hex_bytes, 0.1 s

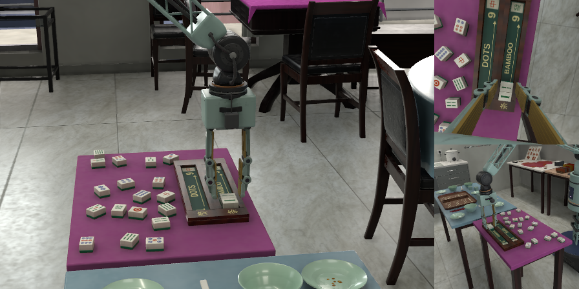R 26 680 1588, 0 100 0, 99 0 14, 55. Base. Camera 736, 0 34 94, 100 0 0

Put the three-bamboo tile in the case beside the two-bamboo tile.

8557CB7B97FE801897B0A800800800
